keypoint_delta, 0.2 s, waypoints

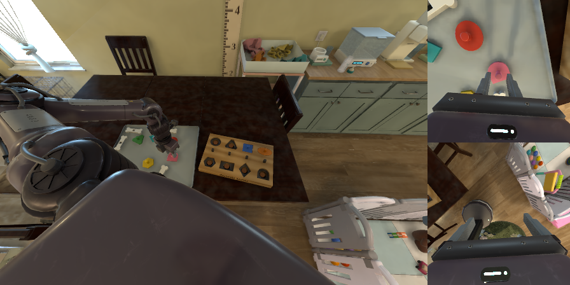R 550 373 5, 0 100 0, 82 0 -57, 110. L -218 630 372, 0 100 0, 85 0 -52, 34. Base. Head 35 55. Camera 674, 0 82 57, 100 0 0

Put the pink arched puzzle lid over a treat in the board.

L500512500500500501500500500 B500500500 E499500
